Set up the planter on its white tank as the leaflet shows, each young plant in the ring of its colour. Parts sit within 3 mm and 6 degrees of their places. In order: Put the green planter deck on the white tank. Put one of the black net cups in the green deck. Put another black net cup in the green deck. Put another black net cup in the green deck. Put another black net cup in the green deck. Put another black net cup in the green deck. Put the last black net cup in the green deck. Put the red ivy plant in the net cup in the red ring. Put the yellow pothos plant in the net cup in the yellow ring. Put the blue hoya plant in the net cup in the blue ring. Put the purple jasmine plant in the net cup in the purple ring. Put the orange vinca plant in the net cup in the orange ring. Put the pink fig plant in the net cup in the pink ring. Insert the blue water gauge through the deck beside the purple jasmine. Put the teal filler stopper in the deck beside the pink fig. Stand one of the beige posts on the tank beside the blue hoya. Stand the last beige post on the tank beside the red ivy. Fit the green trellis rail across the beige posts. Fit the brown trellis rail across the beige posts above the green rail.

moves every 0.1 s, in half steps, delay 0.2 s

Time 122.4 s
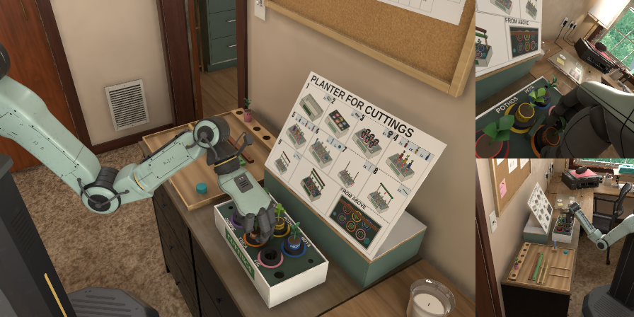C537 R509689424504600496561495421037t519528649i531584650m508584650r487549573e411678449

R500476500r500500503
R500458500
R498442500
R499434506500498500500r500500501
R501438520498492500500
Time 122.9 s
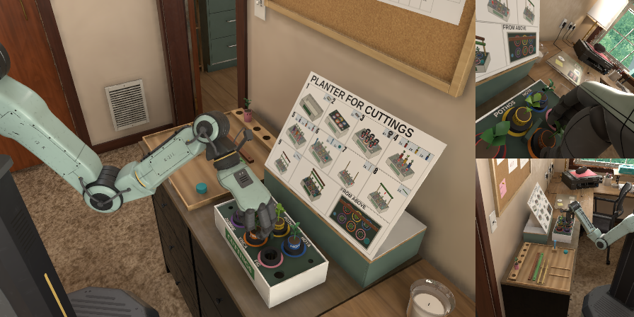C537 R509683424504600496561495421038t519528649i531584650m508584650r487549579e415676449

R500448542496486501500
R498466571498484502500
R498482595500484500500
R497500604500486500500
R497510604500488502500
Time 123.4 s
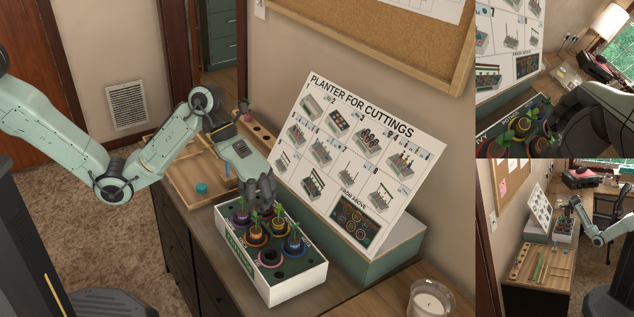C537 R509669436505600495569493428038t519528649i531584650m508584650r487549580e420673455

R498512606500488502500
R498510606500486500500
R498510606502484500500
R497508604502486502500
R497506604502486502500
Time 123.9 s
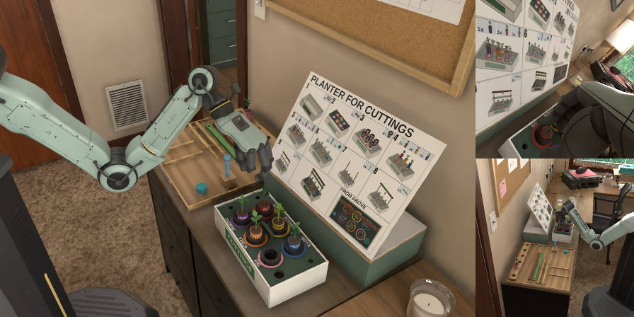C537 R508671466505600495577493437038t519528649i531584650m508584650r487549580e417673467

R498508606502484500500
R498508606502484500500
R498508606500486500500
R499508603500486500500
R499510603502486500500
